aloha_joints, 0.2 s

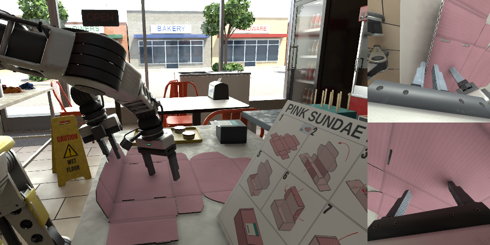R joints 76 10 -110 80 67 -64 40, 464 -6 22, 20 0 -98, -64 76 -13, 88. L joints 74 29 -112 126 42 -79 13, 321 73 60, 31 -2 -95, 95 -8 31, 17. Torso joints 449. Base. Camera 385 -688 357, 20 95 -25, 98 -21 -2
[1.284, 0.509, -1.953, 2.197, 0.735, -1.378, 0.224, 0.16, 1.328, 0.170, -1.917, 1.397, 1.166, -1.110, 0.690, 0.80, 0.449, 0.000, 0.000, 0.000]

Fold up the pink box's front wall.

[1.287, 0.516, -1.973, 2.214, 0.598, -1.399, 0.257, 0.25, 1.310, 0.148, -1.937, 1.376, 1.142, -1.107, 0.711, 0.82, 0.448, 0.000, 0.000, 0.000]
